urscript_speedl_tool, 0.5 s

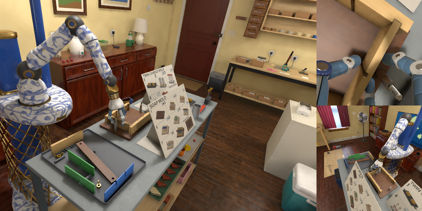R -137 648 955, 30 94 -16, -46 0 -89, 40, tips 0 -23 146, 26 16 146, -26 16 146. Base. Camera 1549, 6 47 88, 99 -13 0

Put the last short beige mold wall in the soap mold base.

speedl(in_tool([0.012, 0.003, -0.034, 0.00, 0.00, -0.01]), a=5)
rq_move(186)
set_thumb([0.000, 0.000, 0.000])
set_index([0.000, 0.000, 0.000])
set_middle([0.000, 0.000, 0.000])
set_base([0.000, 0.000, 0.000])
